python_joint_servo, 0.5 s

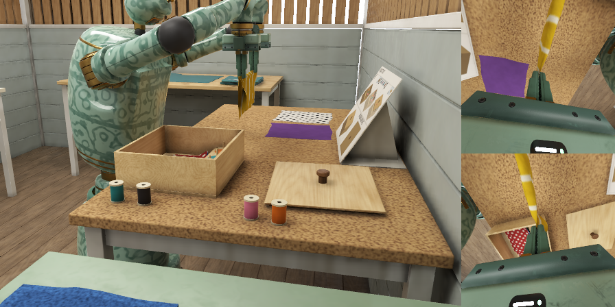R joints 124 23 -81 91 158 -134 31, 506 -85 1063, 1 -1 -100, 100 0 1, 2. L joints 123 24 -80 90 159 -137 32, 509 93 1063, 0 0 -100, -100 0 0, 2. Torso joints 204. Base. Camera 793 -1373 1202, -23 93 -29, 97 24 0
right.servo_j([2.164, 0.398, -1.414, 1.582, 2.751, -2.344, 0.548])
right.gripper.move(0.002)
left.servo_j([2.143, 0.413, -1.389, 1.575, 2.769, -2.384, 0.562])
left.gripper.move(0.002)
torso.move(0.204)
base.move(0.000, 0.000, 0.000)

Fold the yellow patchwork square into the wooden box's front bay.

right.servo_j([2.164, 0.403, -1.413, 1.588, 2.751, -2.343, 0.548])
right.gripper.move(0.000)
left.servo_j([2.145, 0.410, -1.390, 1.574, 2.770, -2.384, 0.564])
left.gripper.move(0.001)
base.move(-0.005, -0.018, 0.000)
